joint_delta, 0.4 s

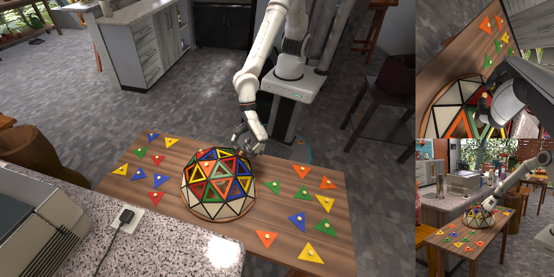R joints 1 31 104 35 37 -158, 694 46 120, 52 -24 -82, -12 93 -35, 12, tips 25 43 155, 25 90 157, 9 62 104, -14 59 90, -30 54 81. Torso joints 541. Base. Camera 1236 294 789, -56 -44 -70, -58 81 -4

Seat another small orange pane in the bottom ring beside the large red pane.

R467438564513496540501t499499500i499501500m500500500r500499502l500501503
